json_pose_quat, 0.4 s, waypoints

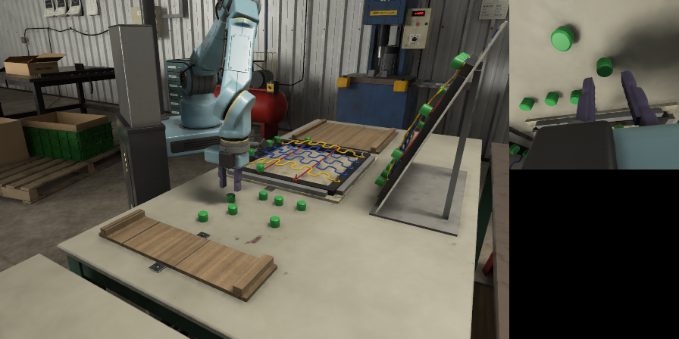R -49 -556 38, 0 0 -100, -51 86 0, 32. Base. Camera -365 -1263 375, 43 83 -36, 89 -46 0
{"arm": {"position": [-0.049, -0.556, 0.038], "rotation": [0.001, -0.266, 0.964, 0.001], "gripper": 0.032}, "base": [0.000, 0.000, 0.000]}

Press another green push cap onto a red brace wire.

{"arm": {"position": [-0.050, -0.554, 0.013], "rotation": [0.000, -0.262, 0.965, 0.001]}}
